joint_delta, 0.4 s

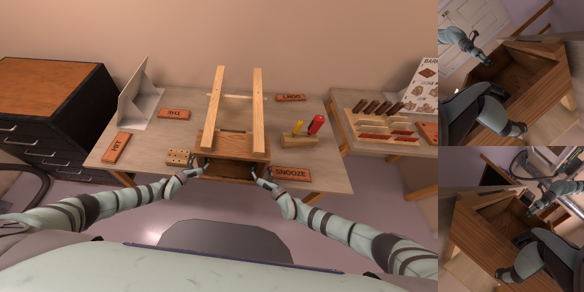R joints 18 34 -71 70 -107 -44 89, 433 -145 878, 99 -1 -14, 1 100 0, 42, tips 12 12 105, 18 66 105, 4 67 105. L joints 20 32 -68 66 -113 -42 93, 453 142 879, 99 0 -13, 0 100 0, 42, tips 13 -12 105, 18 -66 105, 4 -67 105. Torso joints 447. Base. Head 6 56. Camera 65 8 1568, 56 6 -83, 11 -99 0

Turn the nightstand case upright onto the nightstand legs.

R515491496477498501516501t500500500i500500500m500500500 L516491494475499498518501t500500500i500500500m500499500 B500500500
